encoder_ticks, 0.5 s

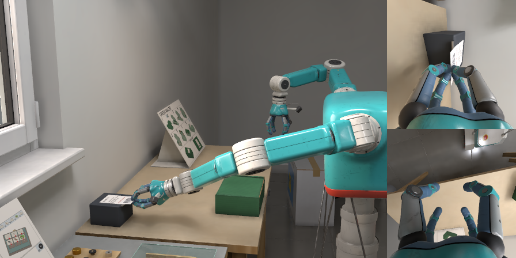R joints 96 106 -90 131 104 -81 7, 325 -400 943, 0 0 -100, 82 58 0, 62, tips 0 -38 123, 37 0 123, 0 38 123, -38 0 123. L joints 76 42 -95 67 2 -37 -26, 751 267 831, 93 1 -36, 25 70 67, 0, tips 0 6 122, 8 0 122, 0 -7 123, -8 0 124. Torso joints 366. Base. Camera 157 1715 1410, 25 -94 -21, -97 -25 -1
3146,3252,1022,3540,3236,1132,2133,62,0,-38,123,37,0,123,0,38,123,-38,0,123,2917,2530,967,2806,2069,1629,1754,0,0,6,122,8,0,122,0,-7,123,-8,0,124,366,0,0,2048

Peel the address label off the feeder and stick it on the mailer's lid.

3146,3253,1022,3542,3236,1132,2133,62,0,-38,123,38,0,123,0,38,123,-38,0,123,2934,2556,962,2854,2095,1608,1736,0,0,-5,115,-9,0,111,0,12,111,15,0,109,366,0,0,2048
